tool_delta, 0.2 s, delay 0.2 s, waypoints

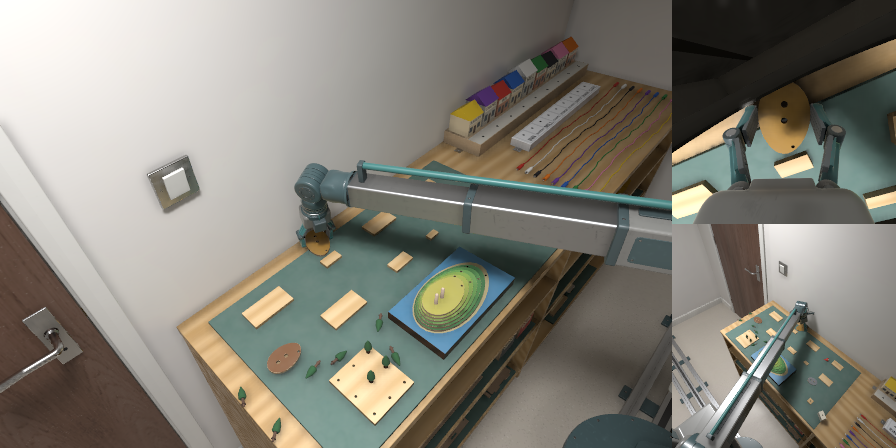R -114 844 866, -7 98 19, 94 0 35, 65. Base. Camera 1696, -5 68 74, 100 7 0

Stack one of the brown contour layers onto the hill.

R504500480500500500490 B500500500
